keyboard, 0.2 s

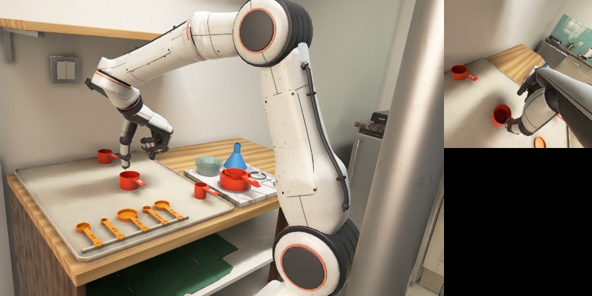R -208 350 953, -13 98 13, 60 -2 80, 50, tips 21 17 177, 21 115 178, 9 62 106, -14 57 94, -30 56 85. Base. Camera 1328, 3 30 95, 100 -9 0

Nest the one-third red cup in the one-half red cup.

> a21 f8 s2
